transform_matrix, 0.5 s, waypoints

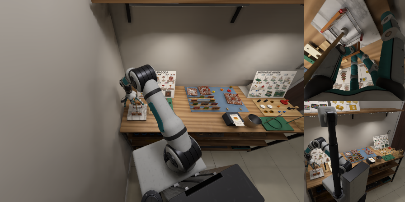R 639 113 971, -11 -13 -99, 93 -36 -5, 4, tips 0 -9 146, 89 -29 145, 6 8 147, -6 8 147, -90 -29 145. Base. Camera 14 162 1761, 58 -22 -79, -35 -94 0
matrix: 0.346 0.932 -0.106 0.639 0.925 -0.358 -0.130 0.113 -0.159 -0.053 -0.986 0.971; gripper: 0.004; thumb: 0.000 -0.009 0.146; index: 0.089 -0.029 0.145; middle: 0.006 0.008 0.147; ring: -0.006 0.008 0.147; little: -0.090 -0.029 0.145
base: 0.000 0.000 0.000

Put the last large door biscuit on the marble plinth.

matrix: 0.346 0.932 -0.105 0.639 0.925 -0.358 -0.130 0.115 -0.159 -0.053 -0.986 0.966; gripper: 0.000; thumb: 0.000 0.010 0.134; index: 0.089 -0.029 0.146; middle: -0.004 -0.006 0.136; ring: 0.004 -0.006 0.136
